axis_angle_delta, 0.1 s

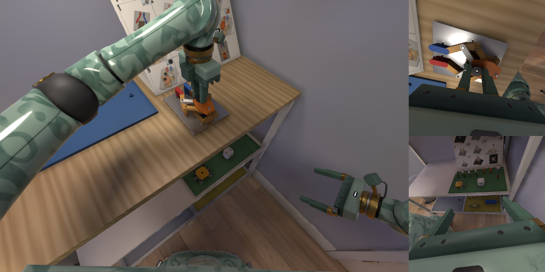R 381 -344 697, 55 65 -52, 77 -64 2, 110. L 574 22 895, -1 0 -100, -76 -65 0, 24. Base. Camera 194 1 1235, 57 1 -82, 2 -100 0

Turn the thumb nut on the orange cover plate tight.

right position: 0.0 0.0 0.0
left position: 0.0 0.0 -0.1; rotation: 0.01 -0.03 -1.00 6.1; gripper: 3.9
